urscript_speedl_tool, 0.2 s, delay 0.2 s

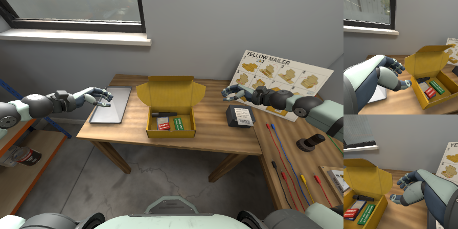R 243 406 431, -83 55 8, 8 -1 100, 29, tips 13 19 104, 17 61 105, 4 60 105, -11 61 102. L -254 368 364, 81 58 9, 10 2 -100, 29, tips 13 -18 105, 18 -61 105, 3 -60 105, -10 -61 102. Base. Head -1 52. Camera 624, 0 78 62, 100 0 0

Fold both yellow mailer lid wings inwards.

speedl(in_tool([0.040, 0.155, 0.052, -0.05, 0.20, 0.02]), a=5) # right
rq_move(162) # right
set_thumb([0.000, 0.000, 0.000]) # right
set_index([0.000, 0.000, 0.000]) # right
set_middle([0.000, 0.000, 0.000]) # right
set_ring([0.000, 0.000, 0.000]) # right
speedl(in_tool([0.033, -0.236, 0.097, 0.06, 0.25, -0.01]), a=5) # left
rq_move(161) # left
set_thumb([0.000, 0.000, 0.000]) # left
set_index([0.000, 0.000, 0.000]) # left
set_middle([0.000, 0.000, 0.000]) # left
set_ring([0.000, 0.000, 0.000]) # left
set_base([0.000, 0.000, 0.00])
set_head([0.00, 0.00])
